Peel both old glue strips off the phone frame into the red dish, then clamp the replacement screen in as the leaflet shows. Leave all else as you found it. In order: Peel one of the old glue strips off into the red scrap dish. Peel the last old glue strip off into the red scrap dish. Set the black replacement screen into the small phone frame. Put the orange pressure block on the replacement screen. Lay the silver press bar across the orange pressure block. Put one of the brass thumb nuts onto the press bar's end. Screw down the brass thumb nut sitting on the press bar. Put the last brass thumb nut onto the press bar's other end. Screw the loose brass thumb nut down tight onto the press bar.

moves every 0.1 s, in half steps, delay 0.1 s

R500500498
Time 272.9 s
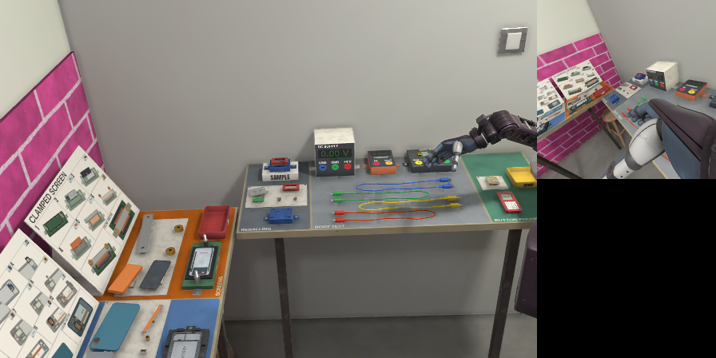C531 R602710602438553443441517579081t513490603i518589604m503590605r489590602l476588586e697720629

R500498498
R500492498e502494500
R498486498e502486500
R498480498e502478500
R498472498e502474500
R500464498e502466500
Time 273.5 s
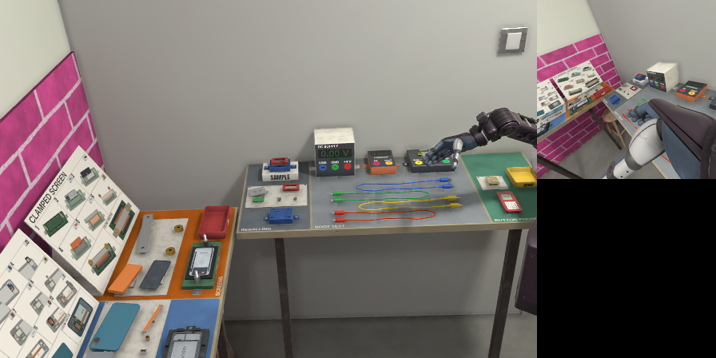C531 R602708602438553443441517579081t513490603i518589604m503590605r489590602l476588586e697717629

R500458498e502460500
R500454496e502454500
R500448498e500450500
R498440498e498448500
R498444498e498450500
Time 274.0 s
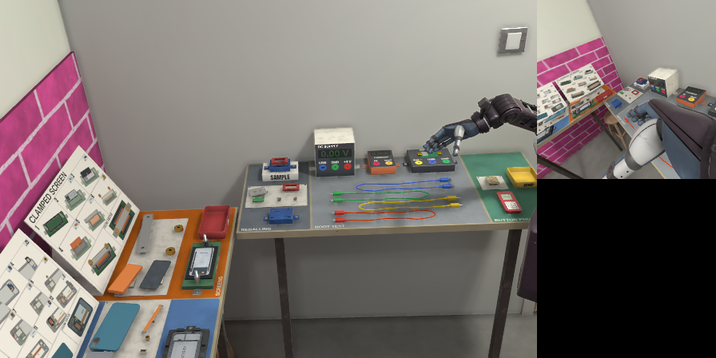C531 R602697602438553443441517579081t513490603i518589604m503590605r489590602l476588586e697706629

R498450496e500452500
R500450498e502452500
R500452498e502452500
R500450498e502452500
R498450498e502452500
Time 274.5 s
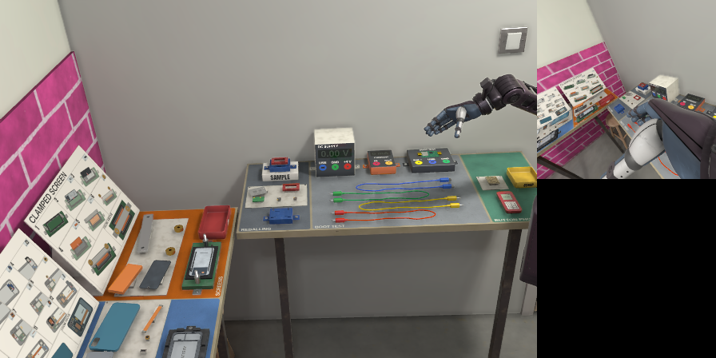C531 R602683602438553443441517579081t513490603i518589604m503590605r489590602l476588586e696694629

R498450496e502452500
R498452496e502454500
R500456498e502456500
R500454498e502456500
R500454498e504454500
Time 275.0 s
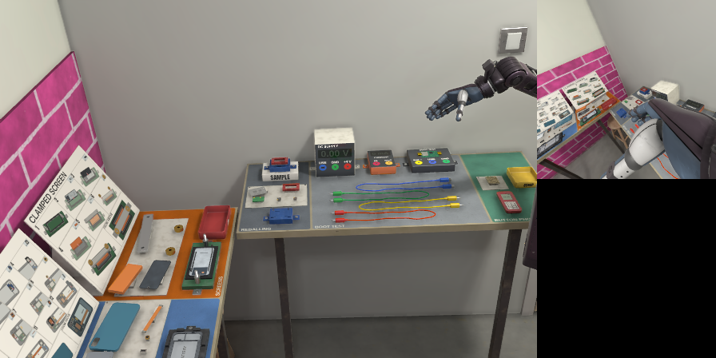C531 R602671602438553443441517579081t513490603i518589604m503590605r489590602l476588586e696681629

R498452498e502452500
R498452498e502452500
R500450498e502452500
R500448496e502452500
R500452496e502454500
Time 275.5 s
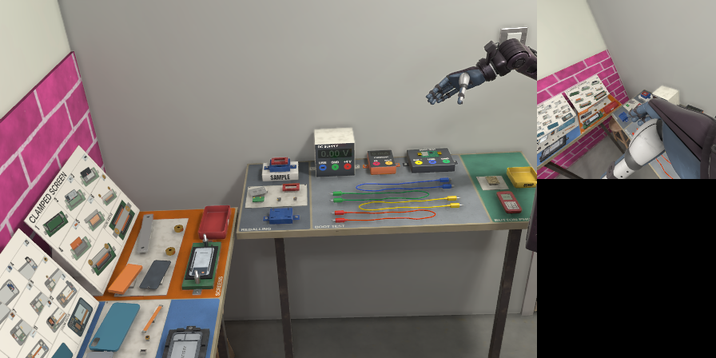C531 R602659602438553443441517579081t513490603i518589604m503590605r489590602l476588586e696669629

R498454498e502454500
R498454498e502454500
R498452498e502452500
R500452496e502452500
R500448496e502452500
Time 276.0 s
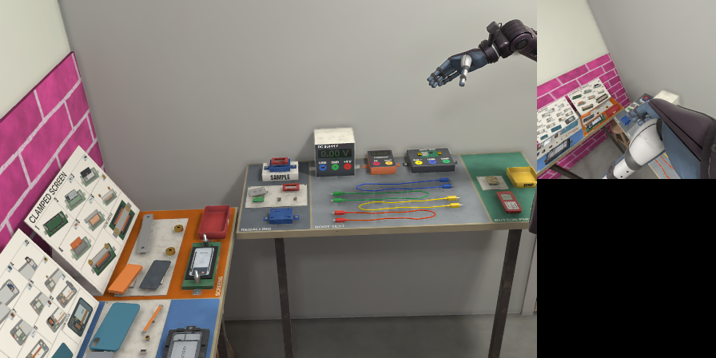C531 R602647602438553443441517579081t513490603i518589604m503590605r489590602l476588586e696657629

R500450498e502452500
R498452498e502452500
R498452498e502452500
R498448496e502450500
R500452496e502452500
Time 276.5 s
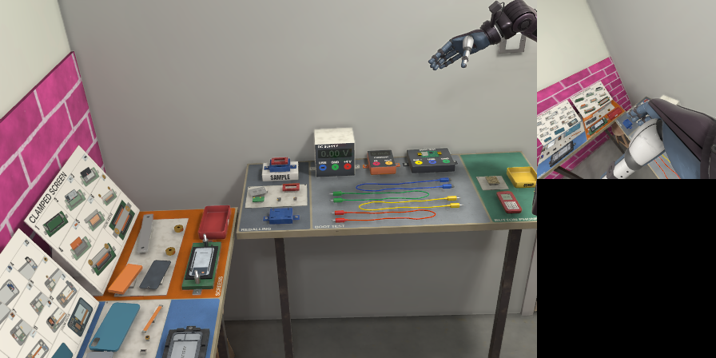C531 R602634602438553443441517579081t513490603i518589604m503590605r489590602l476588586e696644629

R500450498e502452500
R500450498e502452500
R498450498e502452500
R498454496e504454500
R498462496e506458500
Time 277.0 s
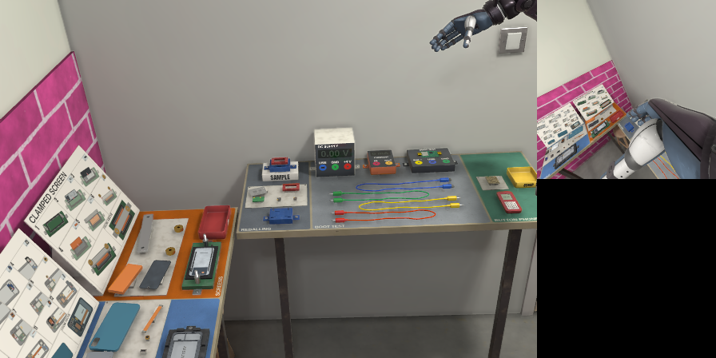C531 R602622602438553443441517579081t513490603i518589604m503590605r489590602l476588586e696632629

R500468498e508464500
R500476498e508472498
R500482498e504482498
R498488498
R498492498
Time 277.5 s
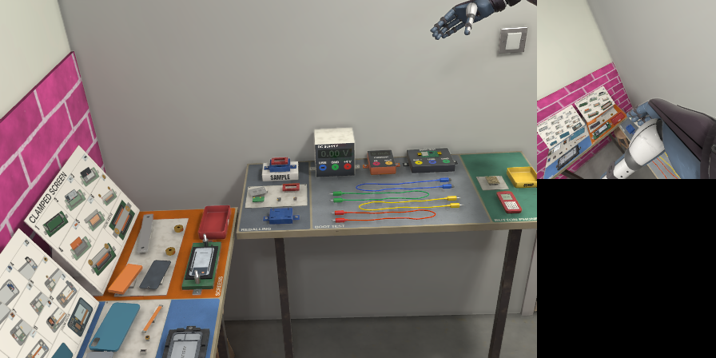C531 R602614602438553443441517579081t513490603i518589604m503590605r489590602l476588586e697623629

hold
hold
B501500501
B505501503
B511502506
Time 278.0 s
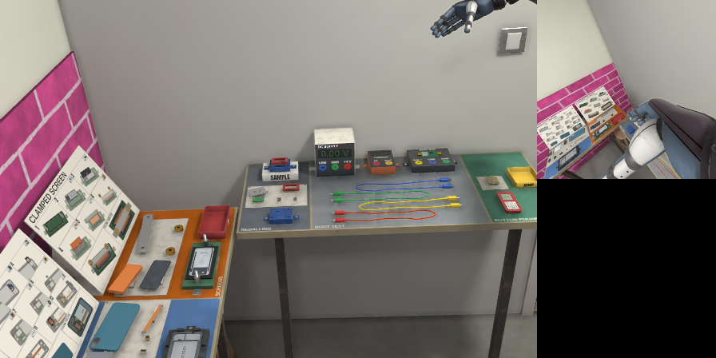C531 R602613602438553442441517579081t513490603i518589604m503590605r489590602l476588586e697623629

B518503510
B525505513
B532506517
B537507520
B543508524
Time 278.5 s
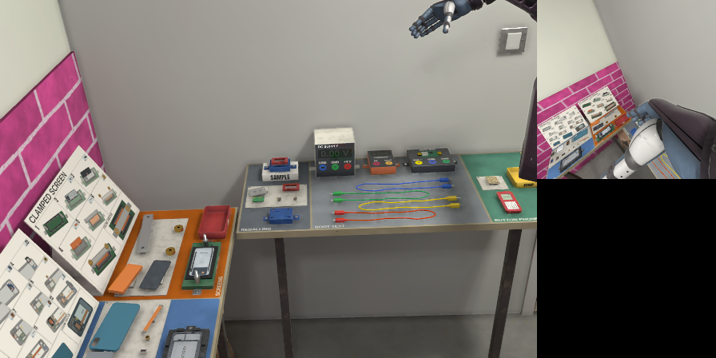C531 R586613605440553440438517576081t513490603i518589604m503590605r489590602l476588586e682623635

B548510527
B553511529
B557511532
B561512534
B563513535
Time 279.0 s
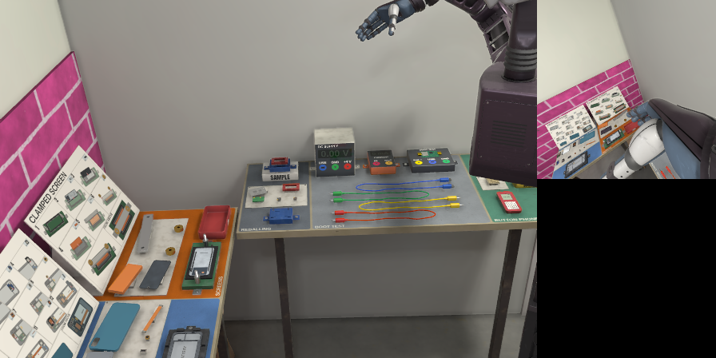C531 R552613607447553434430517569081t513490603i518589604m503590605r489590602l476588586e645623647

B566514536
B569515538
B569515539
B570515540
B569514539
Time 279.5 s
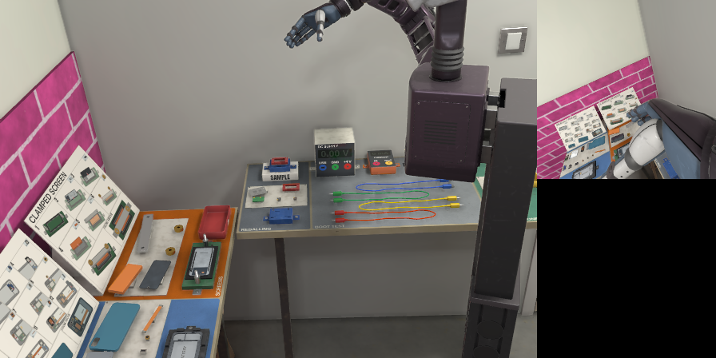C531 R506613605457553427421517559081t513490603i518589604m503590605r489590602l476588586e594623657

B568514537
B568514537
B566514536
B562513535
B559512533
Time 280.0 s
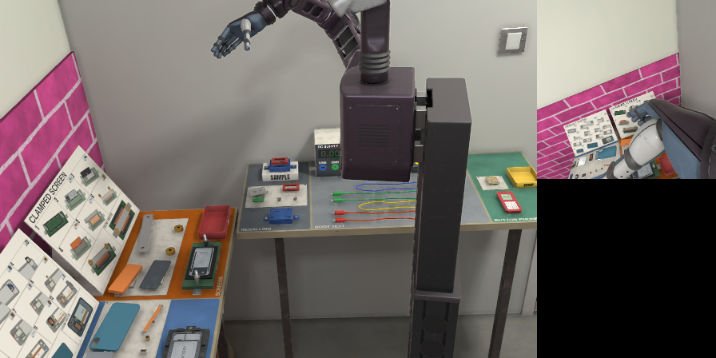C531 R460614597467553422414517547081t513490603i518589604m503590605r489590602l476588586e541623660

B555511531
B550510528
B546509525
B540508522
B534506519
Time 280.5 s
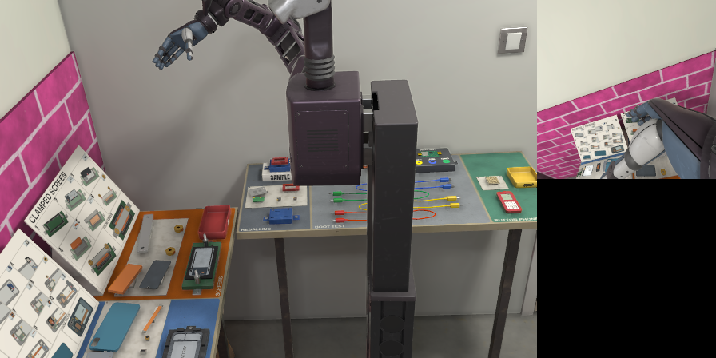C531 R427614586476553419409517538081t513490603i518589604m503590605r489590602l476588586e499623658

B528505516
B522504512
B515503508
B509501504
hold
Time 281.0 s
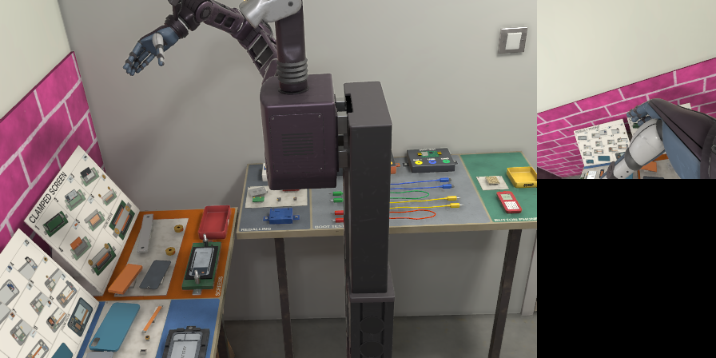C531 R413614580480553418407517534081t513490603i518589604m503590605r489590602l476588586e479623655

hold
hold
hold
hold
hold
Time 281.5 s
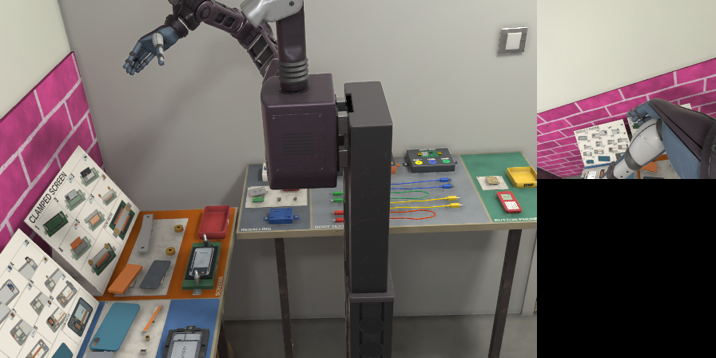C531 R413613581480553418407517534081t513490603i518589604m503590605r489590602l476588586e478623655

hold
hold
hold
Ri499500500m500496500r500499500
Ri498500500m500476497r500485501l500495502
Ri496500500m501455480r501459492l502472506
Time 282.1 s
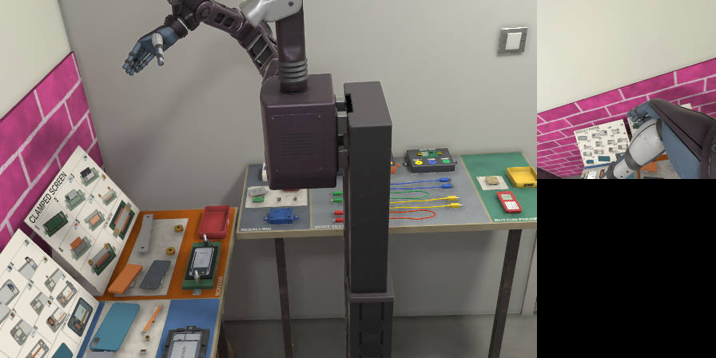C531 R413613581480553418407517534081t513490603i518589604m503589605r489590602l476588586e477623655

Ri496500500m502456466r502448467l506450491
Rm501474463r502464457l506453466
Rr501486467l501476462
Rl501496476
Rm500500497r500499494l501501492
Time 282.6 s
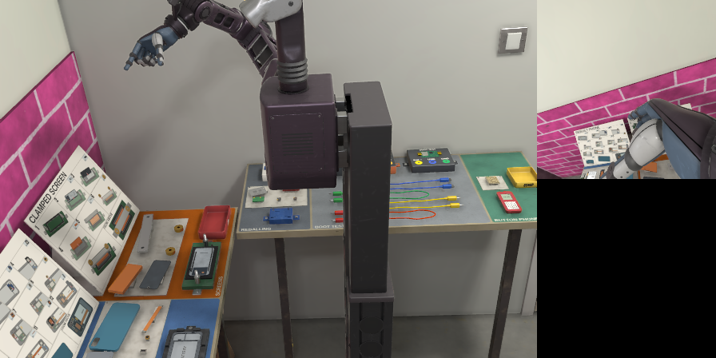C531 R413613581480553418407517534060t513489603i513588604m505537566r491534562l482531560e477623655

Rr500500496l501500496
R498502496l500500498
R494506496502500502500
R486514495506500502500
R478522495510500503500
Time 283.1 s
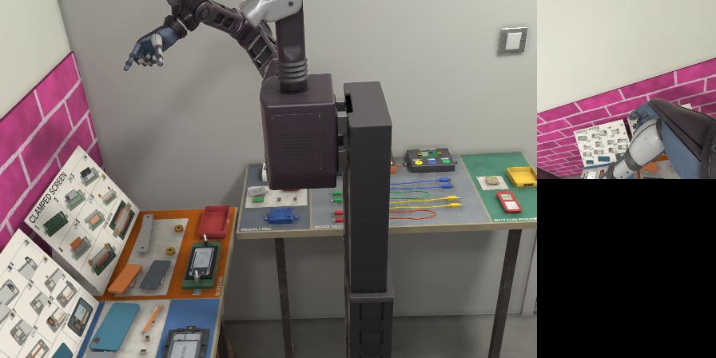C531 R412614580480553418407516534061t513489603i513588604m505537563r491533556l482533551e477623655

R470532494512498505500e480514495
R464542492516498507500e474522495
R460552492518498507500e470528494
R455560490520496509500e467526490
R451568488523496511500e465536490
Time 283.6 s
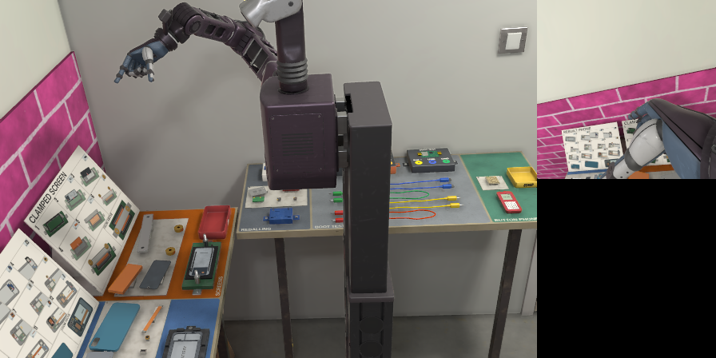C531 R404623580478562425406508534061t513489603i513588604m505537563r491533556l482532551e471627653

R451578484525494513500e465544490
R451590482525494513500e463554486
R453598482525494513500
R459606480527494513500e469574482
R465612480527494513500e473588477
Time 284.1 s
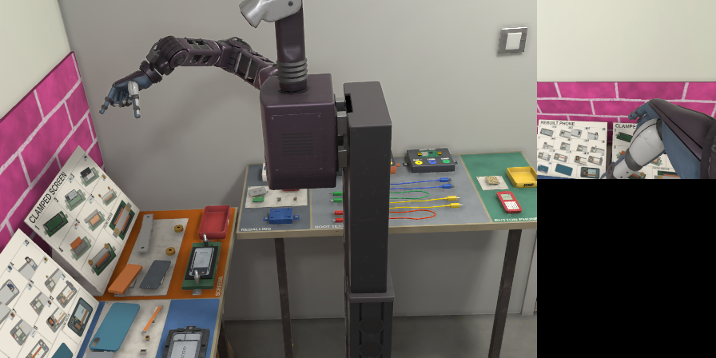C531 R392645577475574438405492529060t513489603i513588604m505537563r491533556l482532551e462638650

R471620477525494513500e481594475
R481626477525494513500e495592476
R493632476525496515500e505602472
R505628476525496515500e516606469
R517624477523498513500e528606467
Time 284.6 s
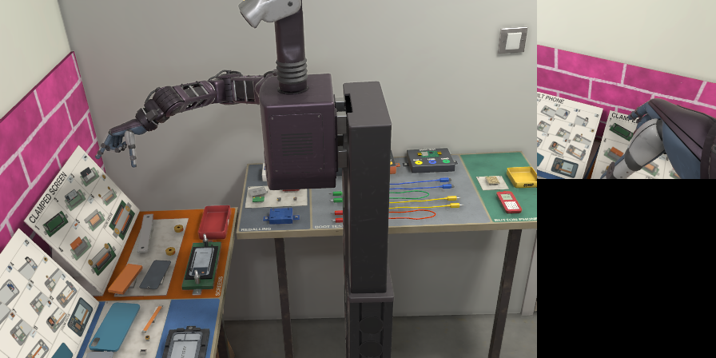C531 R385676573470584454405476519060t513489603i513588604m505537563r491533556l482532551e458661643

R527622477523498513500e542602466
R537616480523500513500e554598465
R547608482523502511500e564592465
R555600485520502509500e572584464
R559590487520504509500e578572464
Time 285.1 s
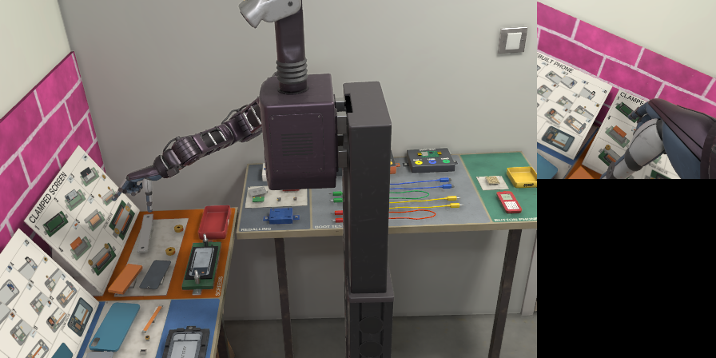C531 R392707569462588471408464512060t513489603i513588604m505537563r491533556l482532551e468687634

R564582491520504507500e582562466
R564570493520504505500e581550468
R562560497520504505500e579542470
R560550497518504505500e575532472
R556544499516504503500e571524474
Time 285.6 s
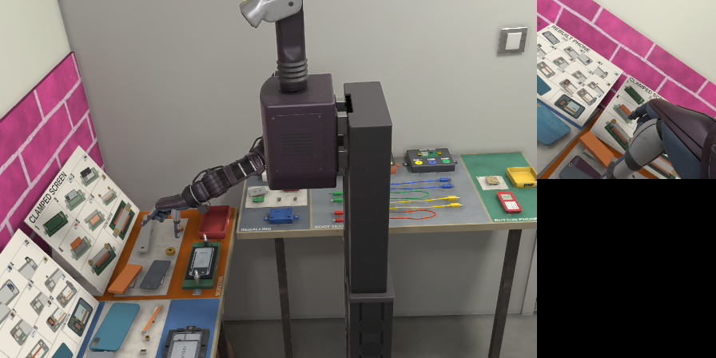C531 R407726567456589487410457507060t513489603i513588604m505537563r491533556l482532551e488701625

R550536500516504501500e561516477
R542528500514504501500e551512479
R534520500510504500500e541508484
R526514499508502500500e531506488
R516508499
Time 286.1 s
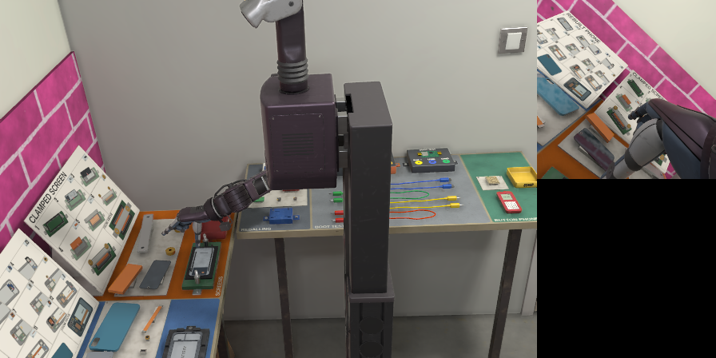C531 R419735568455589500411455505060t513489603i513588604m505537563r491533556l482532551e503706619

hold
hold
R500500498
hold
hold
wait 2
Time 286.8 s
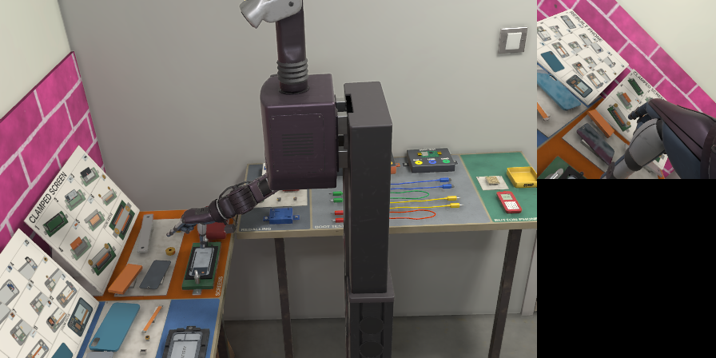C531 R422736568455589502411455504060t513489603i513588604m505537563r491533556l482532551e506706619

R498500496
hold
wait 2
R500506498t500508501i500492501
R500512498t500512501i500488501
R500518496502502500500t500515501i500489500
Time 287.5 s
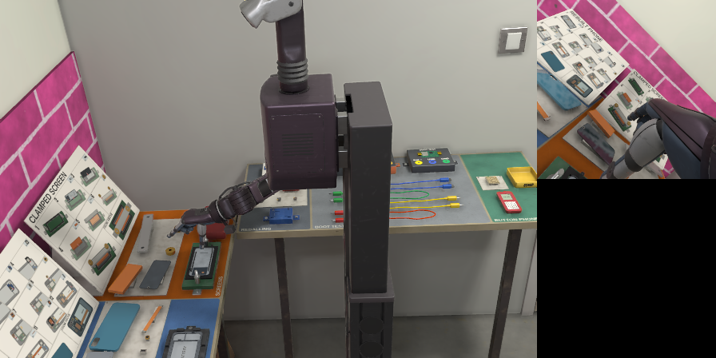C531 R421737568455589502411455504053t513494604i513582606m505537563r491533556l482532551e505706618

R500522496t500512500i500494499
R500526496t500512500i500492499
R500526496t500513500i500489500
R498524496t500511500i500489500
R500524496t500509500i500488500
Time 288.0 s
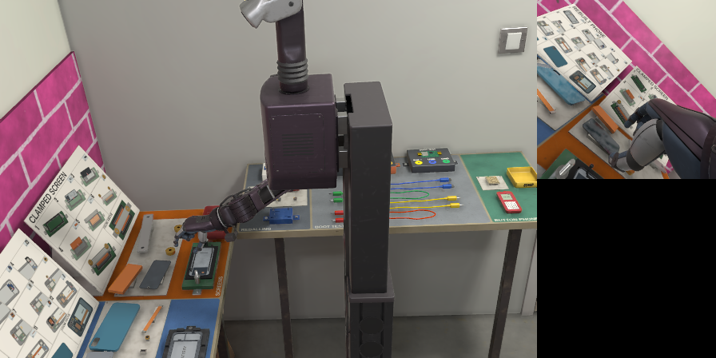C531 R421742567455589503411454504025t513514605i513566605m505537563r491533556l482532551e507707616

R500524496t500509500i500492500
R500526496t500503500i500494500
R500526498t500504500i500496500
R500524498t500508498i501490498m500500499r500501499l501500499
R498524496t500502500i500499500m500499500r500501500
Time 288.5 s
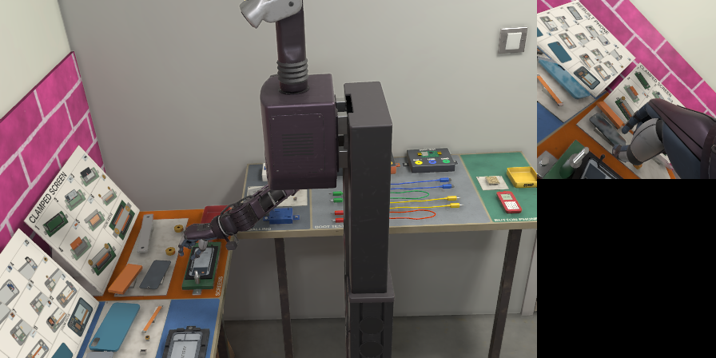C531 R421749567455589503411455504010t513523605i513555606m505537562r491533556l482532551e507708614

R498524496
R498520496
R500516498
R500510498m500501500
R500506498
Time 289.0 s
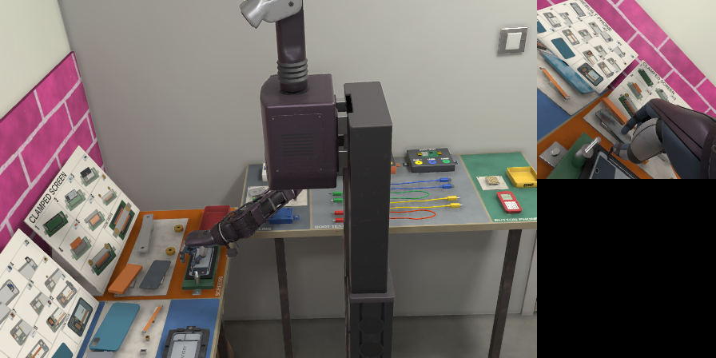C531 R421754566455589503411455504008t513525605i513554606m505536563r491534555l482533550e507709612

R500504498500502500500e494500502
Re494498502
hold
hold
hold
R500504498
